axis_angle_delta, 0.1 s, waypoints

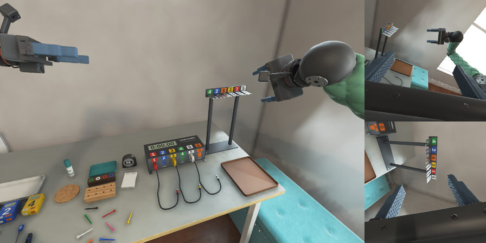R 601 -419 488, 88 -8 -46, 47 21 86, 80. L 641 99 591, 1 -99 -13, -97 -4 25, 110. Camera 147 -27 644, 85 -24 -47, -27 -96 0

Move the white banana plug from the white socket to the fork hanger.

right position: 2.7 2.4 -5.0; rotation: 0.83 0.31 -0.46 13.2; gripper: 7.2
left position: 0.1 0.0 0.0; rotation: -0.86 -0.48 0.18 0.1
